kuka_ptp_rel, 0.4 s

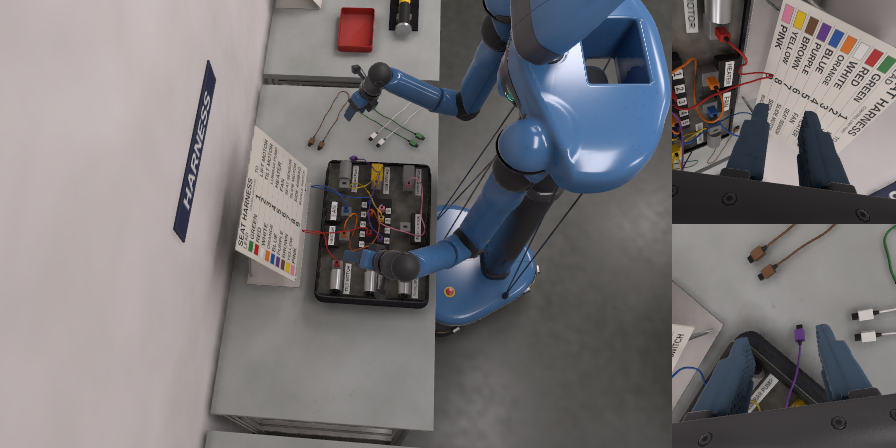R joints 2 1 123 0 -103 -135, 486 -230 236, 36 -2 -93, -69 -68 -25, 54. L joints 37 7 128 46 -108 -106, 482 336 351, 62 -38 -68, 76 8 65, 28. Torso joints 845. Base. Camera 442 952 1986, 5 -40 -91, -100 -3 -4

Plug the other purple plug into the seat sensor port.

R: PTP_REL {A1 -6.61, A2 0.58, A3 -12.12, A4 -2.02, A5 4.16, A6 0.23}
R: GRIP(37.9)
L: PTP_REL {A1 0.80, A2 0.25, A3 -0.79, A4 0.54, A5 -0.02, A6 -0.58}
SET_base({forward 0.0, left -0.1, turn_left -0.01})
